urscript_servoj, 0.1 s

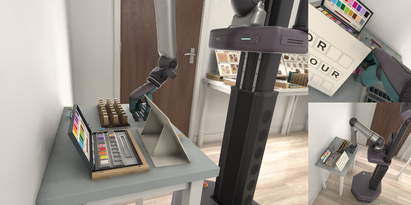R joints 20 73 -3 115 -17 -46 9, 441 -105 35, 2 9 -100, 98 -21 0, 7, tips 15 30 124, 15 62 126, 6 44 72, -10 40 64, -22 39 58. Torso joints 849. Base. Camera 774 505 300, -52 -81 -28, -85 53 5
servoj([0.3562, 1.2758, -0.0498, 2.0089, -0.2896, -0.8036, 0.1577])
rq_move(236)
set_thumb([0.015, 0.030, 0.124])
set_index([0.015, 0.062, 0.126])
set_middle([0.006, 0.044, 0.072])
set_ring([-0.010, 0.040, 0.064])
set_little([-0.022, 0.039, 0.058])
set_torso([0.849])
set_base([0.000, 0.000, 0.0000])

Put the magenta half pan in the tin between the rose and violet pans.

servoj([0.3522, 1.1698, -0.0084, 1.9543, -0.3134, -0.6563, 0.2111])
rq_move(243)
set_thumb([0.015, 0.033, 0.124])
set_index([0.015, 0.060, 0.125])
set_middle([0.006, 0.043, 0.072])
set_little([-0.021, 0.039, 0.058])
